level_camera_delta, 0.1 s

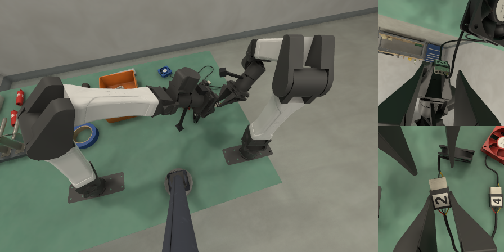R 124 524 393, -52 80 -30, -45 4 89, 23. L 80 520 367, 77 51 39, -46 2 89, 45. Camera 627, 0 88 48, 100 0 0

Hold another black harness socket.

R500500500500500500495 L501499500500500500500
